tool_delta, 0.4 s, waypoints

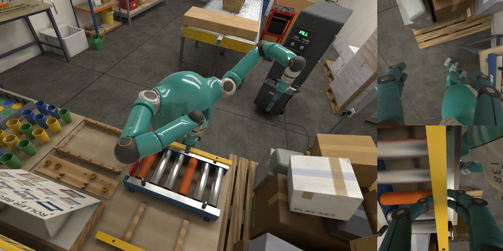R 97 765 536, 0 100 3, 31 -3 95, 20, tips 0 -18 145, 12 18 146, -12 18 146. L 552 592 772, 0 100 0, -60 0 -80, 126, tips 0 75 145, 12 -74 147, -12 -74 147. Base. Camera 930, 9 73 67, 99 -12 0

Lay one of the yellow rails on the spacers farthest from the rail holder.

R499508501499499500485t500530484i500476489m500477490 L500500500 B500500500
